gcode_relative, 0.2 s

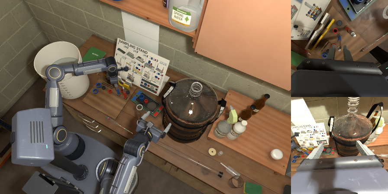R 366 -290 461, 88 -3 -47, -3 -100 0, 109. L 557 139 176, 0 0 -100, -80 -60 0, 25. Base. Camera 8 -456 1448, 39 25 -89, 51 -86 -2

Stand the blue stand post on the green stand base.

T2 G91 G1 X-0.3 Y0.0 Z-21.9
